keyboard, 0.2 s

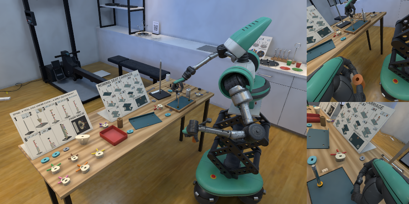R 205 841 1647, -6 94 -34, -99 -1 14, 4, tips 18 33 106, 18 59 108, 7 45 63, -10 43 56, -22 42 50. L 264 863 1067, 33 94 11, 30 0 -95, 12, tips 17 -28 107, 18 -64 108, 6 -45 63, -10 -43 56, -22 -42 51. Base. Camera 940, 0 49 87, 100 -1 0

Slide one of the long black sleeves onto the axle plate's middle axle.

R> f34 x4 L> x12
